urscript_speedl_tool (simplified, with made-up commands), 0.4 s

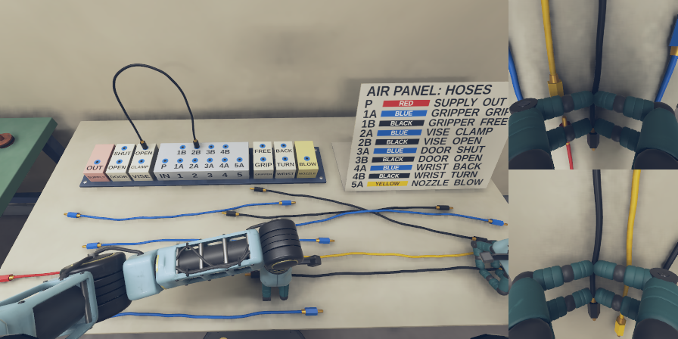R 558 641 153, 0 100 -1, -2 1 100, 0, tips 19 -6 107, 19 7 107, -19 9 108, -19 -8 108. L 42 639 143, 0 100 0, 2 0 -100, 0, tips 19 7 108, 19 -7 108, -19 -9 108, -19 9 108. Base. Head 0 54. Camera 643, 0 81 58, 100 0 0

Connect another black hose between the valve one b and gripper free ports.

right: speedl(in_tool([0.006, -0.003, -0.141, 0.00, 0.00, 0.00]), a=5)
right: rq_move(255)
right: set_thumb([0.000, -0.002, 0.004])
right: set_index([0.000, 0.003, 0.005])
right: set_middle([0.000, 0.002, 0.006])
right: set_ring([0.000, -0.002, 0.006])
left: speedl(in_tool([0.002, 0.001, -0.139, 0.00, 0.00, 0.00]), a=5)
left: rq_move(255)
left: set_thumb([0.000, 0.012, 0.014])
left: set_index([0.000, -0.013, 0.017])
left: set_middle([0.000, -0.012, 0.019])
left: set_ring([0.000, 0.013, 0.019])
set_base([0.000, 0.000, 0.000])
set_head([0.00, 0.00])
